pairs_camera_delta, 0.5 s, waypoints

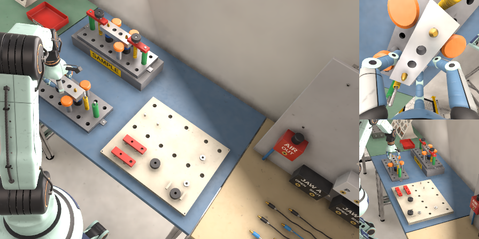R -477 -137 1242, -13 50 86, -55 69 -48, 47, tips 0 -47 147, 16 15 144, -22 14 144. Base. Camera 1149, 16 -49 -86

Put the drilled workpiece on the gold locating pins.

position x=+0 y=+1 z=+1 rotation rx=-0.2 ry=-0.2 rz=+0.1 grip=+5 thumb thumb_x=+0 thumb_y=-4 thumb_z=+0 index index_x=+3 index_y=+2 index_z=+0 middle middle_x=-3 middle_y=+2 middle_z=+0 | base forward=+0 left=+0 turn_left=+0.0
